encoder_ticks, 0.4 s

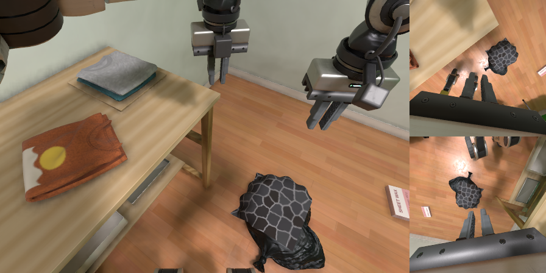R joints 109 58 -106 120 -81 85 -114, 378 -223 973, 0 0 -100, 9 100 0, 14. L joints 101 -2 -105 55 -72 84 63, 522 -30 971, 0 0 -100, 13 -99 0, 16. Torso joints 397. Base. Head 0 52. Camera 115 0 1263, 62 0 -79, 0 -100 0
3287,2703,843,3412,1122,3017,748,14,3198,2028,858,2679,1227,3009,2761,16,397,0,0,2048,2047,2639

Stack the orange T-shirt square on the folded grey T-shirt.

3289,2705,844,3417,1122,3017,751,14,3200,2031,859,2688,1227,3008,2766,16,397,84,0,2048,2046,2638
